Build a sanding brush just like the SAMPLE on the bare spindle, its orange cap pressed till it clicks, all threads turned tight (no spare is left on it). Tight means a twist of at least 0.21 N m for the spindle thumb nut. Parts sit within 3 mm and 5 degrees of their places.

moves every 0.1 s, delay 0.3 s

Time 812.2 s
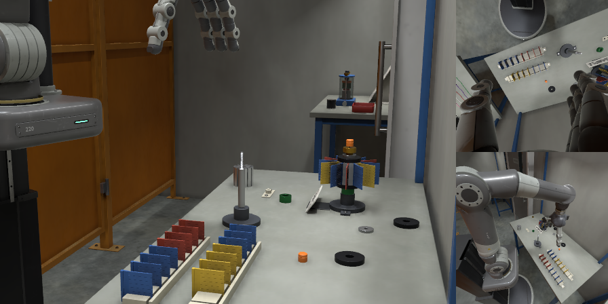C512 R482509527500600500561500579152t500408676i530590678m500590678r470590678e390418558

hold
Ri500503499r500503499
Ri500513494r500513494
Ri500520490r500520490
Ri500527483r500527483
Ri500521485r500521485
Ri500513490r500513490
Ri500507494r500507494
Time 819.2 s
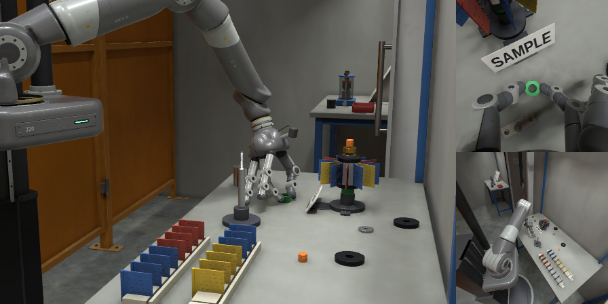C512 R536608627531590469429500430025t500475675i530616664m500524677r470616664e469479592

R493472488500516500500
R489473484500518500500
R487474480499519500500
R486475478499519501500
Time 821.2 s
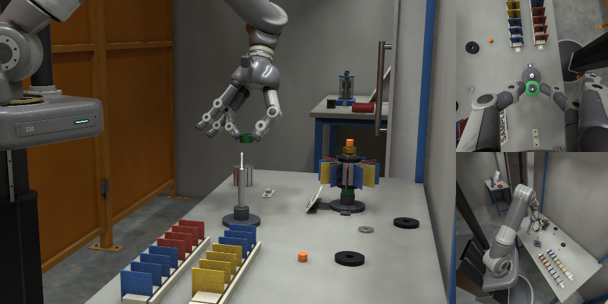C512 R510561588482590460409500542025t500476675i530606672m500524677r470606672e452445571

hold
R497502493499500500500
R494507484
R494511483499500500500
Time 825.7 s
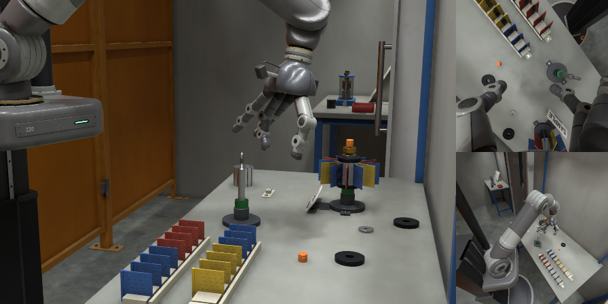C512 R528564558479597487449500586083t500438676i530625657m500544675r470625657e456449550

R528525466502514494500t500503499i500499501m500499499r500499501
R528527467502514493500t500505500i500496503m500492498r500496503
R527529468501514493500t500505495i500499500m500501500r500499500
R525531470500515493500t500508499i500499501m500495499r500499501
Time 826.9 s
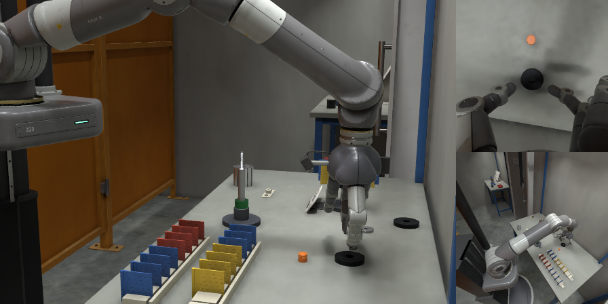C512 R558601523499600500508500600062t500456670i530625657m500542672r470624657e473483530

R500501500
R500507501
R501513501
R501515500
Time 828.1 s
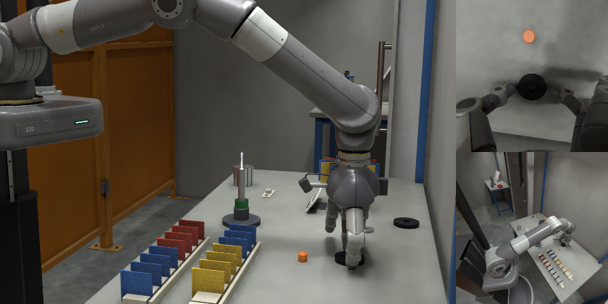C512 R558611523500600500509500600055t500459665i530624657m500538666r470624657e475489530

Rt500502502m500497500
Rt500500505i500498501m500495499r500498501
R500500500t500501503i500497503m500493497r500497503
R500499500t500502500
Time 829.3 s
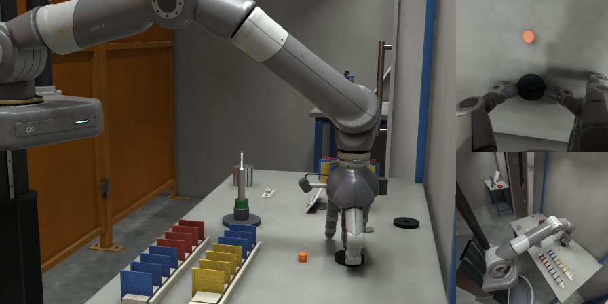C512 R558611523500600499509501600047t500462662i530614666m500533660r470614666e475489530

Rt500505498i500503497m500491498r500503497
hold
R500497500t500507498i500502499m500490497r500502499
R500493500t500508497i500503498m500489496r500503498
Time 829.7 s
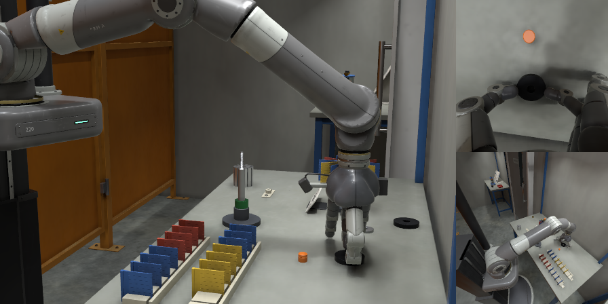C512 R558611523500600500509500600047t500462660i530616665m500533661r470616665e475489530

R500490500t500508496m500488495
R498487501
R494480506t500509496i500499501m500486495r500499501
R488473513500501500500
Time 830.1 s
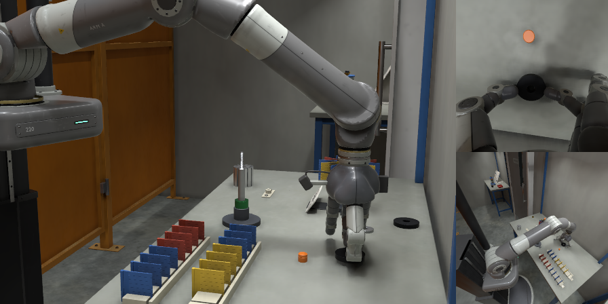C512 R559609523500600500509500600047t500462660i530616665m500533661r470616665e475488530

R479470523500503500500t500511496i500498502m500484494r500498502
R472471532501503501500
R469472535500503501500i500498502m500483493r500498502
R469473535500503501500t500512495i500499501m500482492r500499501
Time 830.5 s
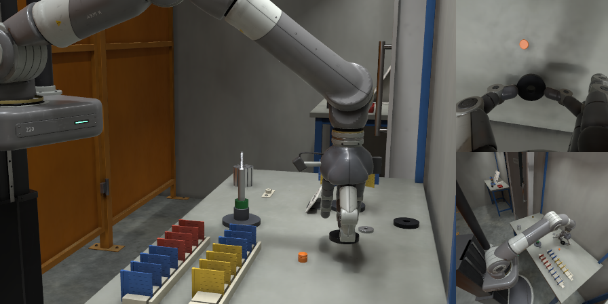C512 R555599527501600500510500599047t500462660i530615665m500533661r470615665e472479531

R469474535500503501500
R468473535500503501500t500513495i500499501m500481492r500499501
R468473536501503501500i500498501m500480491r500498501
R469473536501503501500t500514494m500479491
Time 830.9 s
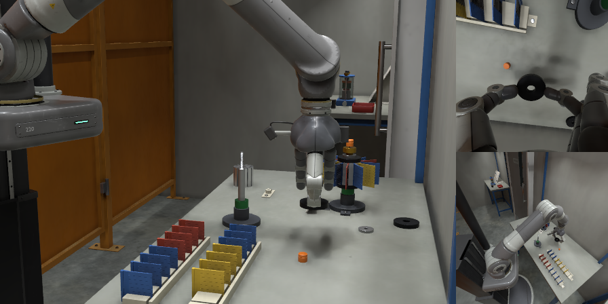C512 R541587543501600500515500599047t500462660i530613667m500533661r470613667e463460537

R469473535500502501500t500515494i500498501m500478490r500498501
R469473535500503501500i500495503r500495503
R469474536500503501500i500493504m500477489r500493504
R469475536500503501500
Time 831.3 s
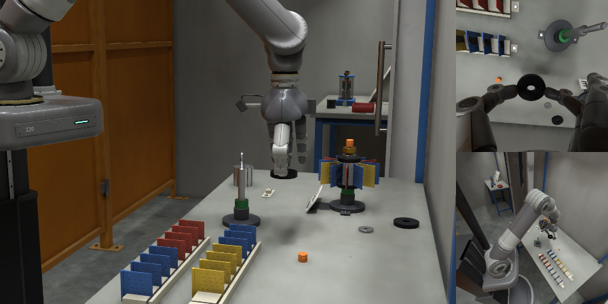C512 R527575558501600500520500598047t500462660i530610669m500533661r470610669e452445545

R471482533t500516493i500494503r500494503
R475490528501502501500i500495503r500495503
R484501519i500495503r500495502
R492509510500501501500
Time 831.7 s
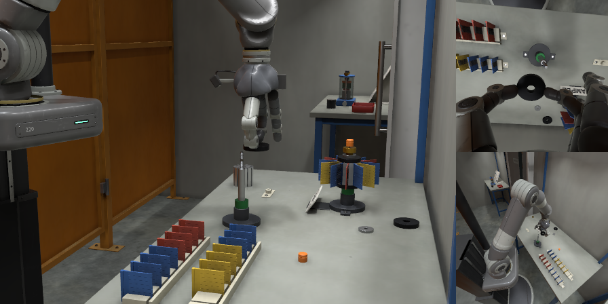C512 R513564574501600499524500597047t500462660i530603672m500533661r470603672e439434553

R497509504i500498500r500497501
Rr500497501
Ri500499500
Ri500497501
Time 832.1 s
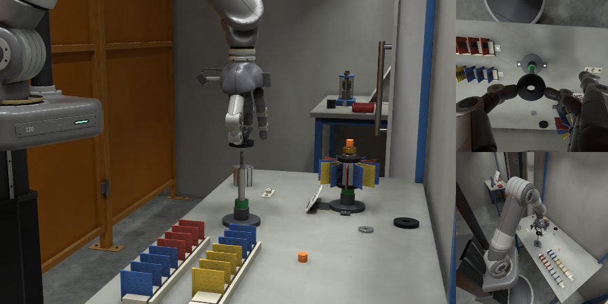C512 R506565581500600500526500597047t500462660i530598675m500533661r470597675e435432556

R500501500
R501506500500500501500
R501513500499500501500
R501521500
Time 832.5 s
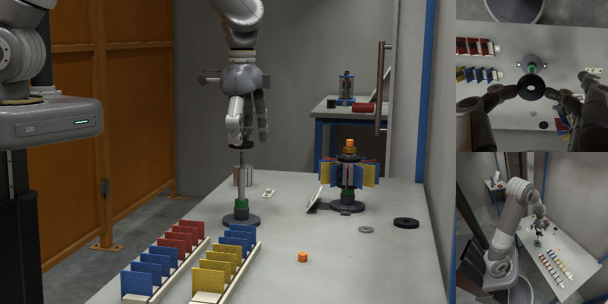C512 R506565581500600500526500597047t500462660i530596676m500533661r470595676e436432556

R500525501
R499523500
R499518500
R499516500
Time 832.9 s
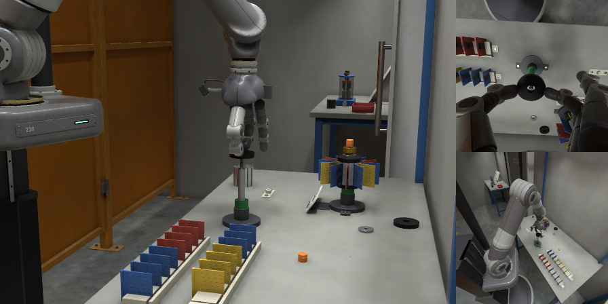C512 R507573581499600499526501597047t500462660i530594676m500533661r470595676e440434557

R500518500
R500525500
R500529500
R500527500
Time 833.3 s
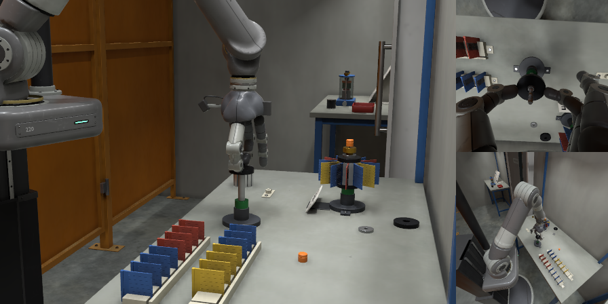C512 R507581581499600499526501597047t500462660i530594676m500533661r470595676e445438557

R500521500
R500514499
R500509499
R500504500
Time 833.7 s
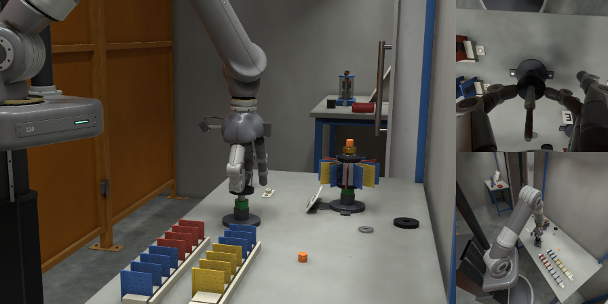C512 R507593581499600499526501597047t500462660i530594676m500533661r470595676e452445558

hold
hold
Rt500511497i500502499m500479493r500501500
Rt500499508i500510495m500497508r500509496
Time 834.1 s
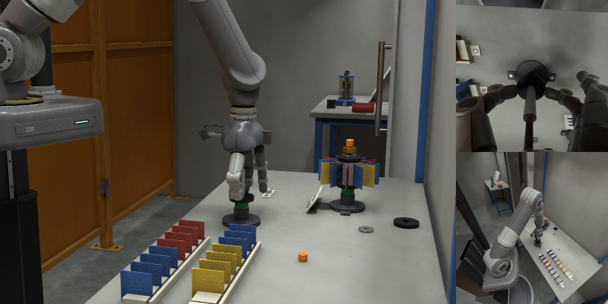C512 R507597581499600499526501597047t500462660i530594676m500533661r470595676e455447559

Rt500472519i500520489m500525520r500517491
Rt500453516i500520488m500552517r500521487
Rt500454507i500519487m500554507r500519486
Rt500471498i500512491r500514489
R499499500i500507494
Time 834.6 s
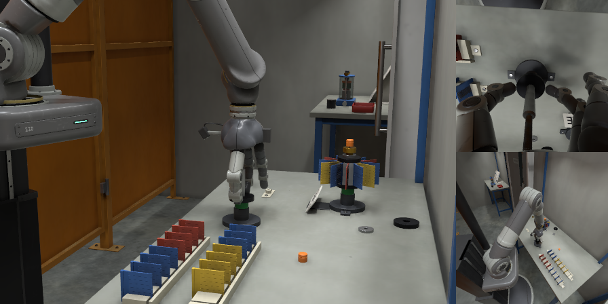C512 R507596581500600499526501597075t500448675i530609669m500546677r470607670e454446559

Rt500495499
hold
R500492500t500506499m500492499
R499479500t500510499m500488499e488488501
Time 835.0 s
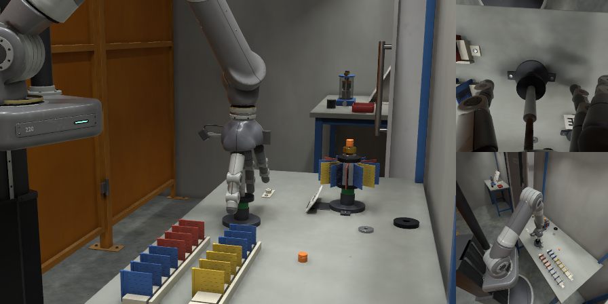C512 R507597581499600499526501597152t500410677i530623658m500590679r470625657e455447559

R499466502500499500500t500509499m500490499
R500456505t500509499m500489499
R500452508500498500500t500508500m500488500
R500451513t500507500m500488500
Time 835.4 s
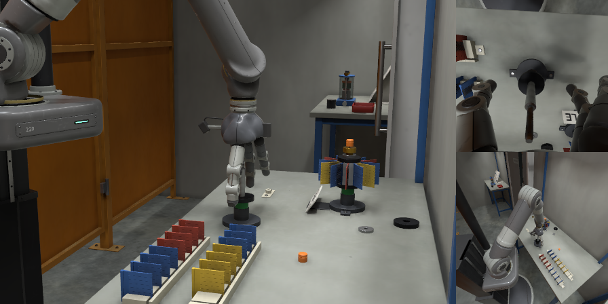C512 R507590581500600499526501597139t500417677i530624657m500580678r470625657e452444559

R501455521500499501500t500506499m500487500
R502462531500499501500t500507499m500488500
R502473540500498501500t500508499m500488500
R502486548t500509500m500487500
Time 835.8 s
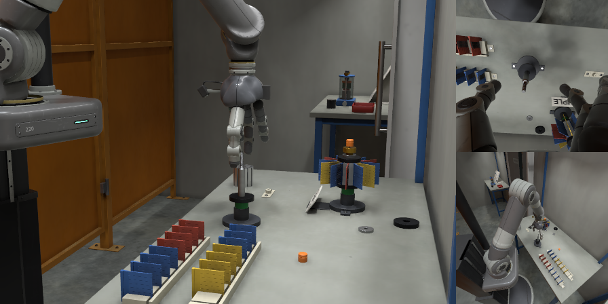C512 R507569586501600499523501597116t500426676i530624657m500566678r470625657e440435558

R502499550500498500500t500509500m500488500
R502509550t500510500m500495500
R502516549500498500500t500510500m500495500
R501520547501498500500t500510500m500497500
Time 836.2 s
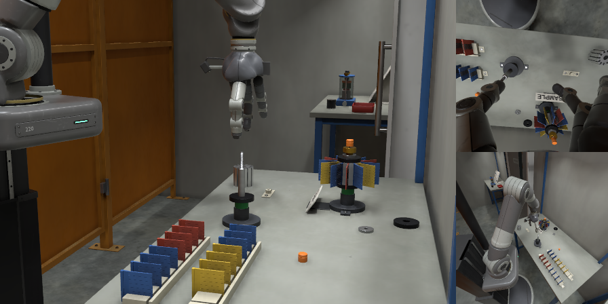C512 R507559605500600499521501598092t500435676i530624657m500550678r470625657e437433564

R501523546t500510500
R502524545501498499500t500500501
R502525546t500505500i500498502m500490499r500497502
R502525545501498499500t500503500i500501500m500499500r500499500
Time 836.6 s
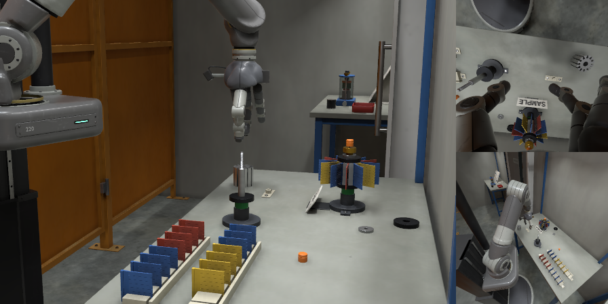C512 R508567626499600499519501598075t500446676i530624657m500544678r470625657e445440574

R501525545t500504499m500502500r500501499
R502524544501498499500t500505500
R502523543
R502522540501499499500
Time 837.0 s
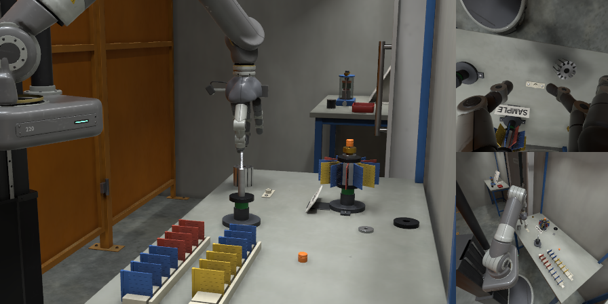C512 R509578647499600499516501599066t500450676i530625657m500540678r470623658e453451587

R501518533501498499500
R501513523
R501507513
hold
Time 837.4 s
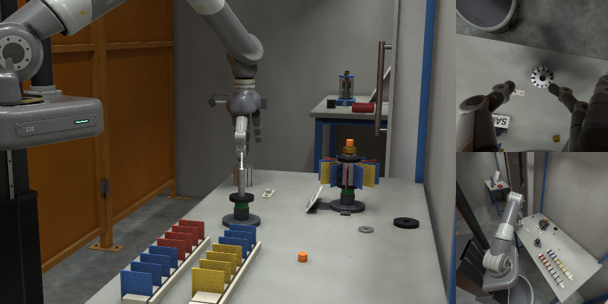C512 R509588665500600499514501599066t500454676i530624658m500543678r470625656e457464600

hold
hold
R500500500
R500505500
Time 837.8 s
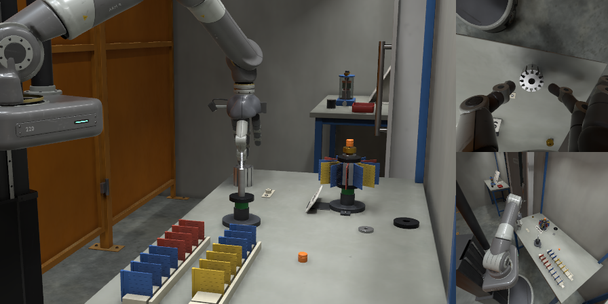C512 R510591670500600500513500599065t500454676i530624658m500543678r470625656e458469604

R499514500
R499519500
R500517500
R500512500t500505500m500495501
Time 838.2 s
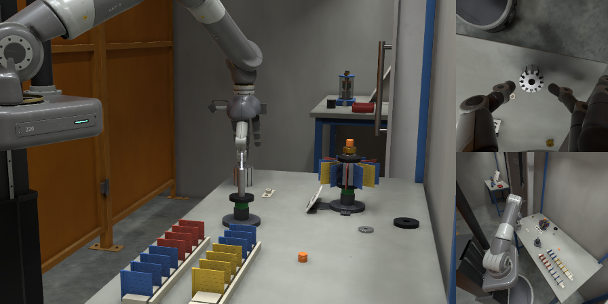C512 R510593670500600500513500599065t500454676i530624658m500543678r470625656e458470604

R499507499
R500503499t500505500m500495500
R500502500t500505500m500494500
R500501500t500505500m500494500
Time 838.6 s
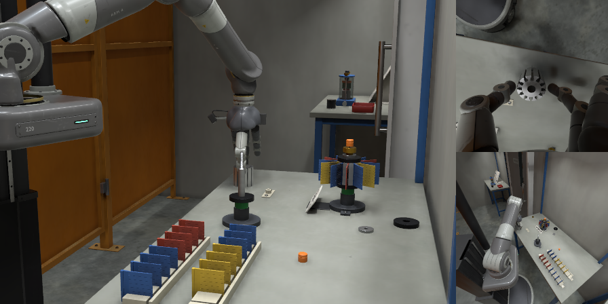C512 R509600671500600500513500599061t500456676i530624658m500541678r470625656e460474606

Rt500504499m500494499r500499501
Rt500514497i500498502m500480495r500494505
Rt500523493i500494505m500466488r500493506
Rt500526492i500490508m500462486r500492506
R500496499t500527492m500461486r500492506
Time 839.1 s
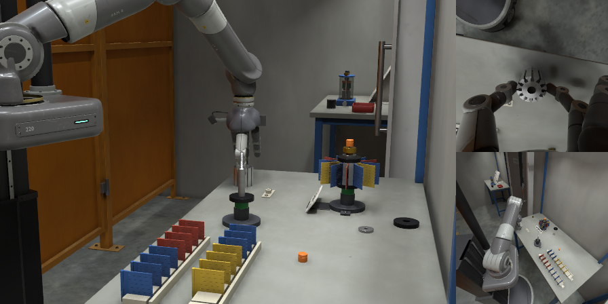C512 R509600670500600500513500599054t500460676i530624658m500537679r470625657e460474606

R500489497i500492506r500492506
R499483489i500492505r500492505
R499481478500501500500i500492505r500492505
R499478467500502500500i500492505r500492505
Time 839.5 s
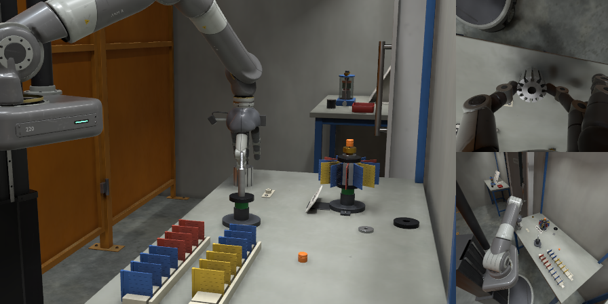C512 R509600670500600500513500599051t500462675i530615665m500536678r470616664e460474606

R499475459500502501500i500492504r500492505
R498474455500502501500i500494503r500492504
R497474454i500495502r500492504
R498473454499502500500i500495502r500494503
